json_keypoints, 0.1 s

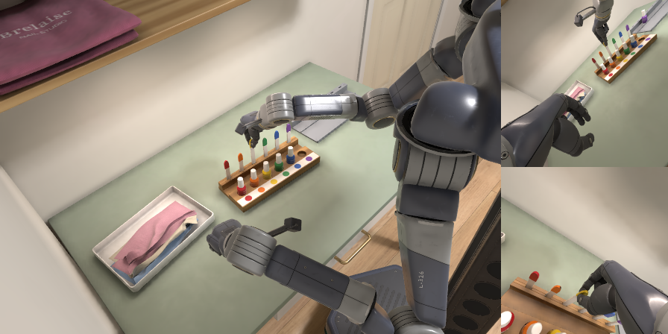R 585 -15 126, 9 -3 -100, 90 -42 9, 0, tips 15 40 124, 16 54 125, 7 45 63, -11 43 56, -22 41 51. L 394 349 158, 8 -4 -100, -86 50 -9, 21, tips 15 -28 124, 23 -65 125, 6 -65 125, -10 -40 66, -21 -39 59. Base. Camera 64 702 895, 43 -57 -70, -84 -53 -8
{"right": {"points": [574.1, -11.8, 245.2, 575.7, -10.7, 124.8, 593.7, -19.2, 126.6], "thumb": [14.9, 40.3, 124.0], "index": [16.3, 54.2, 125.3], "middle": [6.7, 45.0, 63.0], "ring": [-10.5, 42.6, 55.9], "little": [-21.9, 41.4, 50.7]}, "left": {"points": [384.4, 354.0, 277.1, 375.8, 359.5, 155.7, 411.6, 338.9, 159.3], "thumb": [14.8, -28.4, 123.9], "index": [23.5, -64.7, 125.2], "middle": [6.2, -64.8, 125.1], "ring": [-9.8, -40.0, 66.1], "little": [-21.5, -39.1, 59.4]}, "base": [0.0, 0.0, 0.000]}

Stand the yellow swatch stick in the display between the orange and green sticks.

{"right": {"points": [575.0, -12.3, 242.5, 576.6, -11.1, 122.1, 594.6, -19.6, 123.9], "thumb": [18.0, 61.2, 115.3], "index": [20.2, 34.7, 116.5], "middle": [6.7, 45.0, 62.8], "ring": [-10.8, 42.9, 55.6], "little": [-21.5, 41.4, 50.6]}, "left": {"points": [384.5, 354.0, 277.1, 375.8, 359.5, 155.8, 411.6, 338.8, 159.3], "thumb": [14.6, -28.4, 124.3], "index": [23.6, -65.5, 125.1], "middle": [6.2, -65.4, 125.0], "ring": [-9.8, -39.9, 66.2], "little": [-20.9, -39.4, 58.7]}}
